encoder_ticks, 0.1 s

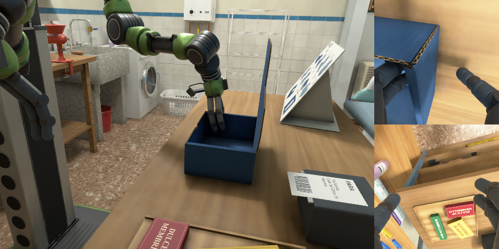R joints 37 3 119 -32 -93 -126, 395 -521 1038, 13 -4 -99, 15 99 -2, 100, tips 0 -59 146, 12 58 147, -12 58 146. L joints -27 25 65 -32 -91 -58, 624 0 900, 27 -20 -94, 3 98 -20, 54, tips 0 36 145, 12 -35 147, -12 -36 146. Torso joints 740. Base. Camera 715 -779 1206, -23 90 -37, 97 25 3
2467,2082,3403,1684,988,620,100,0,-59,146,12,58,147,-12,58,146,1742,2337,2791,1688,1010,1387,54,0,36,145,12,-35,147,-12,-36,146,740,0,0,2048

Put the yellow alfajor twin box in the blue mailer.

2468,2082,3403,1684,988,620,100,0,-58,146,12,57,147,-12,57,146,1730,2331,2905,1674,910,1360,53,0,35,145,12,-33,147,-12,-35,146,740,0,0,2048
